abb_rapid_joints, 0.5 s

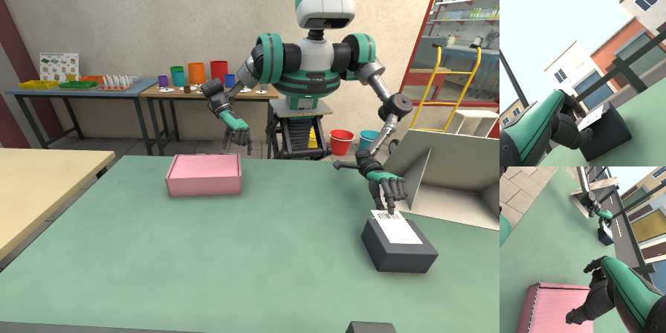R joints -16 37 42 128 76 -91 -55, 346 -383 915, 16 -14 -98, 57 82 -2, 59, tips 15 -3 125, 15 97 125, 6 44 74, -10 40 66, -21 39 59. L joints 60 19 -84 72 131 46 -66, 683 -13 863, 79 -17 -59, -58 13 -81, 12, tips 15 -27 124, 16 -65 126, 6 -43 74, -10 -40 66, -21 -39 60. Torso joints 251. Base. Camera 1072 -473 1297, -83 16 -53, 18 98 1
T_ROB_R: MoveAbsJ [-16.3,37.3,41.6,128.3,76.0,-91.2,-55.3], vmax, fine, tool0;
T_ROB_R: g_MoveTo 58.6;
T_ROB_R: Set_thumb [15.2,-3.2,125.0];
T_ROB_R: Set_index [15.0,97.0,125.1];
T_ROB_R: Set_middle [6.0,43.7,74.2];
T_ROB_R: Set_ring [-9.6,40.5,65.6];
T_ROB_R: Set_little [-21.0,39.4,59.0];
T_ROB_L: MoveAbsJ [60.1,19.1,-83.8,71.6,130.8,45.6,-66.4], vmax, fine, tool0;
T_ROB_L: g_MoveTo 12.5;
T_ROB_L: Set_thumb [15.4,-26.9,124.3];
T_ROB_L: Set_index [15.6,-65.4,125.7];
T_ROB_L: Set_middle [6.3,-43.4,74.4];
T_ROB_L: Set_ring [-9.6,-40.1,66.5];
T_ROB_L: Set_little [-21.5,-38.8,60.0];
Set_torso [250.7];
Set_base [0.0,0.0,0.0];

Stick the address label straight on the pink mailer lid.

T_ROB_R: g_MoveTo 58.3;
T_ROB_R: Set_thumb [15.7,-2.4,125.0];
T_ROB_R: Set_middle [6.0,43.7,74.3];
T_ROB_R: Set_ring [-9.7,40.5,65.0];
T_ROB_R: Set_little [-20.8,39.4,59.1];
T_ROB_L: g_MoveTo 0.0;
T_ROB_L: Set_thumb [15.0,-34.5,124.3];
T_ROB_L: Set_index [16.6,-52.9,125.9];
T_ROB_L: Set_middle [6.2,-43.5,74.7];
T_ROB_L: Set_ring [-9.7,-39.6,66.0];
T_ROB_L: Set_little [-21.3,-38.8,60.0];
Set_base [0.0,0.1,0.0];
